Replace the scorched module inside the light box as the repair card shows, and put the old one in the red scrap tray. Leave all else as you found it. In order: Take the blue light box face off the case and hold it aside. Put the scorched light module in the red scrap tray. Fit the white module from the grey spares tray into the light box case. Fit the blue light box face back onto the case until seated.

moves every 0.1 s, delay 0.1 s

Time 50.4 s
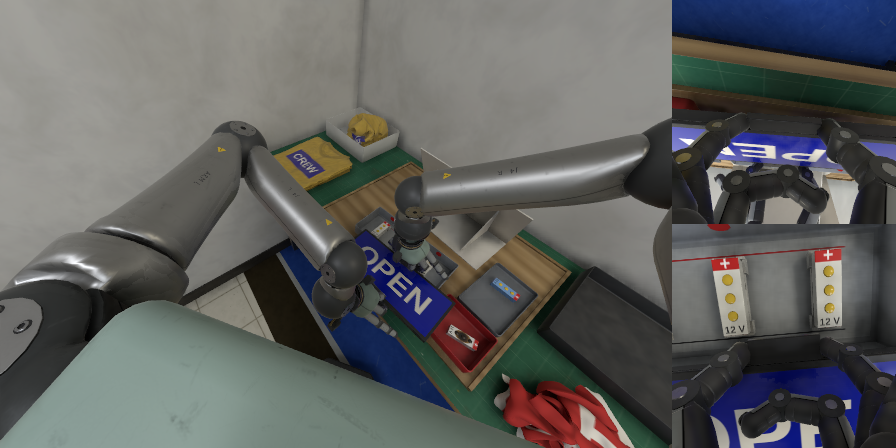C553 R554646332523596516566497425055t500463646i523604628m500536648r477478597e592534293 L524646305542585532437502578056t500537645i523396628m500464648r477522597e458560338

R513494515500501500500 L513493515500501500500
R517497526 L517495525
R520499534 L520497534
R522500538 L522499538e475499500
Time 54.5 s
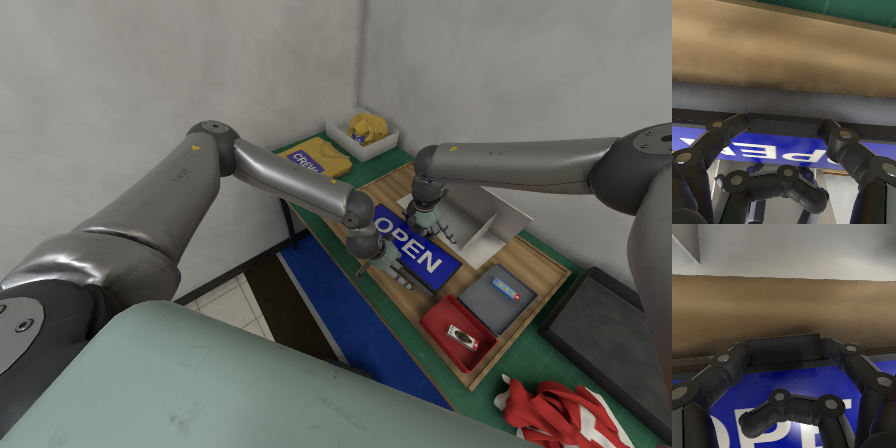C553 R569649361523596516565497424055t500463646i523604628m500536648r477478597e589540295 L540650334542585532437502578055t500538645i523396628m500464648r477522597e446562338

R500503498 L501503499
R500502498
L501500498
hold
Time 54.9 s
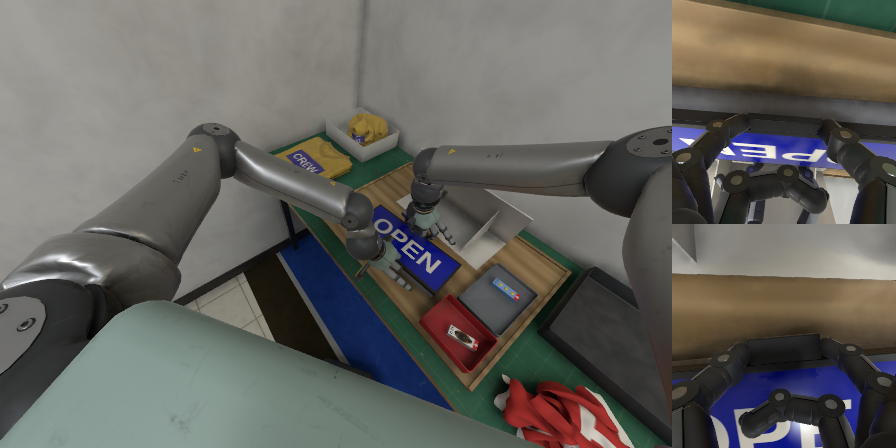C553 R569650361523596516565497424055t500463646i523604628m500536648r477478597e589541296 L540651334542585532437502578055t500538645i523396628m500464648r477522597e446562338

hold
Lt500513500m500490500
Lt500520499m500486500
Lt500523498m500486500
Lt500521497m500496500
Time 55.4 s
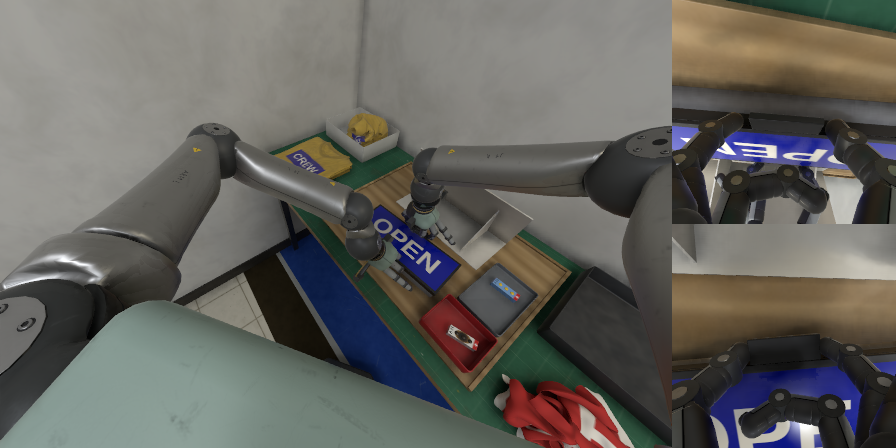C553 R569650361523596516565497424055t500463646i523604628m500536648r477478597e589541296 L540651334542585532437502578081t500552645i523396628m500453648r477522597e446562338

Lt500511497m500503500
Lt500497500m500505500
Lt500480501m500504500
L501500498500499500500t500476501m500503500
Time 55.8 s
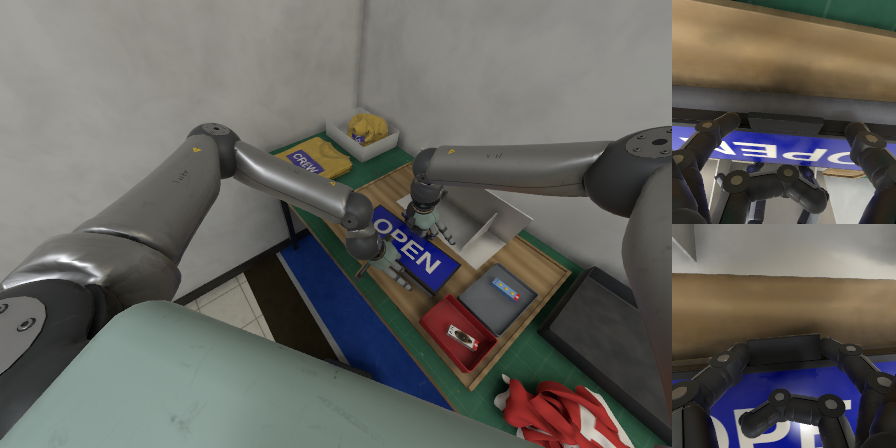C553 R569650361523596516565497424055t500463646i523604628m500536648r477478597e589541296 L540651334542585532437502578083t500556644i523396628m500456648r477522597e446562338

Lt500476500
Lt500478498
Lt500483499
Lt500493501
